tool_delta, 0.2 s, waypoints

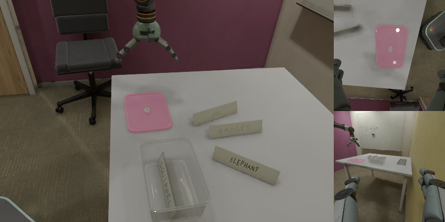R -537 434 -30, 89 7 46, 46 -9 -88, 126, tips 0 -75 146, 12 74 147, -12 74 147. L -54 433 846, 1 100 0, -98 1 -20, 126, tips 0 102 126, 12 -100 130, -12 -100 130. Camera 652, 2 61 79, 100 -3 0

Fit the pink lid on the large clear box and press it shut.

R478497502 L499500521500500500500t500500500i500498498m500498498
